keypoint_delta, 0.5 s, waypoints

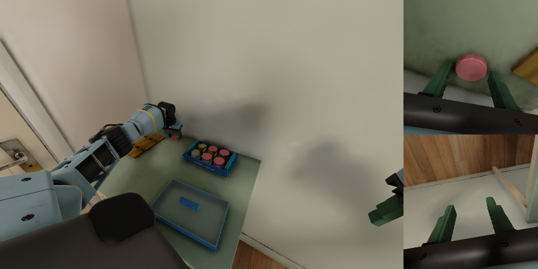R 348 259 114, 6 99 13, -89 0 46, 50. L -166 454 705, 6 96 28, -97 -1 25, 59. Base. Head 41 32. Camera 801, 0 53 85, 100 0 0

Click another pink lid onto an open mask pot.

R500500500 L499507500541500490463499510 B500500500 E500500
